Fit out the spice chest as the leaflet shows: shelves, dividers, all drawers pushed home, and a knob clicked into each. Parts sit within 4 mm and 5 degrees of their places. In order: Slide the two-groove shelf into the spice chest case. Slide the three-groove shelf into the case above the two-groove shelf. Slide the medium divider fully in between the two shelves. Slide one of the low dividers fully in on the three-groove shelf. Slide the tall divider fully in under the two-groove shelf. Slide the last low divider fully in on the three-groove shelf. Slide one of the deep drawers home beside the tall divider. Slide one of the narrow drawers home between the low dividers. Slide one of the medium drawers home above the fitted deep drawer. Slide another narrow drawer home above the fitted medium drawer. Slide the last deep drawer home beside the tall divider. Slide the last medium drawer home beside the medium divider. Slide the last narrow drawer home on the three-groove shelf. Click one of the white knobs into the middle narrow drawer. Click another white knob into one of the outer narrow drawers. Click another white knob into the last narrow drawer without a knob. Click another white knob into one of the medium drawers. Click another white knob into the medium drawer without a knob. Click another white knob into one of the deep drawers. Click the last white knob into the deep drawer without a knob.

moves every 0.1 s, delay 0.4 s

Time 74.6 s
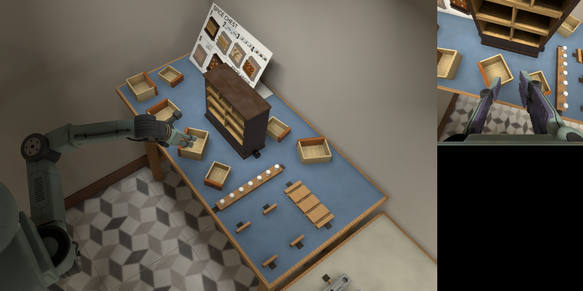C555 R469790455542582539576492436036e357763426

R450515457482487513500e480495489
R454513459483488512500e481497489
R460511464485489510500e483499490
R468509472488491508500e486500492
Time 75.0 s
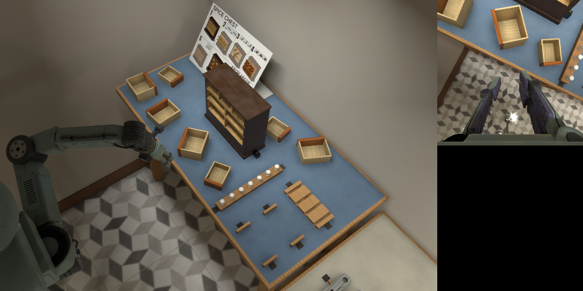C555 R449796438521595524588492453036e349759422

R478506481492494506500e491500495
R488504489495497504500e496501498
Re499499499
hold
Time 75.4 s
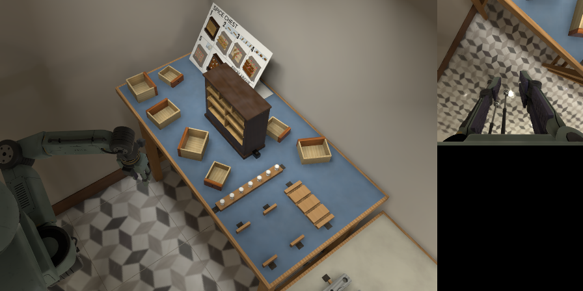C555 R432801423506600507595497468036e340758417

hold
B503501500
B510504500
B520509500
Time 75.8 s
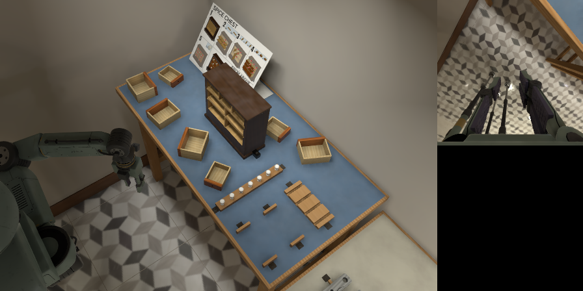C555 R426803418500600500597500474036e337758416

R500501501 B532514501
B542517501
B549520501
B555523500
